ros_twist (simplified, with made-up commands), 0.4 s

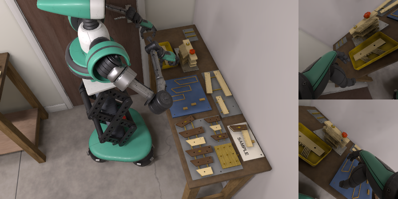R 392 -78 994, 2 2 -100, 100 -6 1, 80, tips 15 -1 124, 24 94 125, 7 95 126, -10 40 66, -22 39 59. L 392 242 984, -1 2 -100, -99 12 1, 59, tips 15 -10 124, 24 -84 125, 6 -84 125, -10 -40 66, -21 -39 59. Base. Camera -81 -979 2033, 20 55 -81, 92 -40 -4

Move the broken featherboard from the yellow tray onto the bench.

right_twist: {linear: {x: 0.000, y: 0.000, z: 0.000}, angular: {x: 0.00, y: 0.00, z: 0.00}}
right_gripper: {position: 0.080}
right_thumb: {thumb_x: 0.000, thumb_y: 0.000, thumb_z: 0.000}
right_index: {index_x: 0.000, index_y: 0.000, index_z: 0.000}
right_middle: {middle_x: 0.000, middle_y: 0.000, middle_z: 0.000}
right_ring: {ring_x: 0.000, ring_y: 0.000, ring_z: 0.000}
right_little: {little_x: 0.000, little_y: 0.000, little_z: 0.000}
left_twist: {linear: {x: 0.110, y: -0.152, z: -0.070}, angular: {x: 0.07, y: -0.03, z: -0.08}}
left_gripper: {position: 0.060}
left_thumb: {thumb_x: 0.000, thumb_y: 0.000, thumb_z: 0.000}
left_index: {index_x: 0.000, index_y: 0.000, index_z: 0.000}
left_middle: {middle_x: 0.000, middle_y: 0.000, middle_z: 0.000}
left_ring: {ring_x: 0.000, ring_y: 0.000, ring_z: 0.000}
left_little: {little_x: 0.000, little_y: 0.000, little_z: 0.000}
cmd_vel: {linear: {x: 0.000, y: 0.000}, angular: {z: 0.000}}
